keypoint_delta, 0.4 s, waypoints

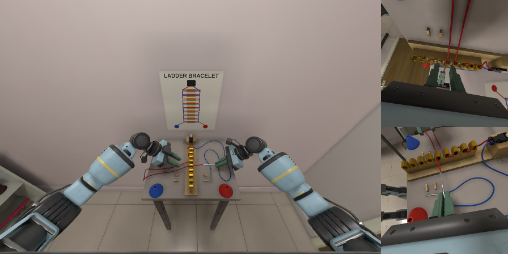R 138 558 369, -68 73 3, 4 -1 100, 3. L -61 526 362, 71 71 0, 6 -6 100, 25. Base. Head 0 40. Camera 620, 0 64 77, 100 0 0

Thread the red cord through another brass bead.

R602469483521518519524517510 L480484487502498499496504500
